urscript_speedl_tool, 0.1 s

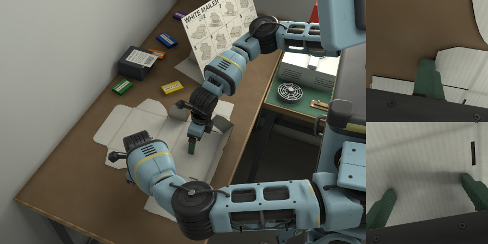R 59 1000 766, -6 100 2, 38 0 93, 100. L -119 1003 589, -1 100 0, 37 0 93, 0. Base. Camera 1015, 1 76 65, 100 -1 0

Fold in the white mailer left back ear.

speedl(in_tool([0.000, 0.000, 0.000, 0.00, 0.00, 0.00]), a=5) # right
rq_move(23) # right
speedl(in_tool([-0.002, 0.010, -0.015, 0.00, 0.00, 0.00]), a=5) # left
rq_move(255) # left
set_base([0.000, 0.000, 0.00])
